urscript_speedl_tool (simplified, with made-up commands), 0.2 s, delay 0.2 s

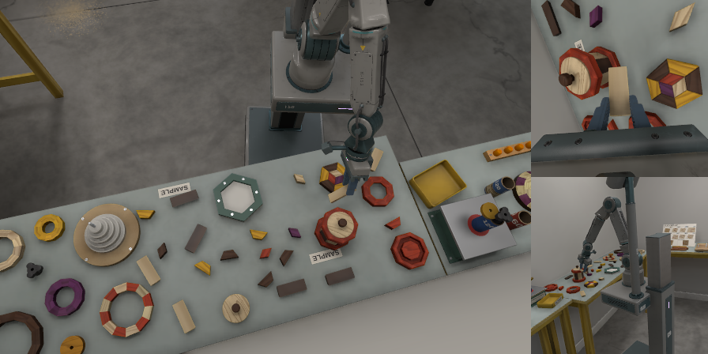R 308 972 359, 3 90 -43, -8 43 90, 31. Base. Camera 1097, 6 93 37, 100 -6 0

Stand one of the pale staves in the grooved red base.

speedl(in_tool([-0.176, -0.013, 0.038, 0.15, -0.43, 1.42]), a=5)
rq_move(214)
set_base([0.000, 0.000, 0.00])
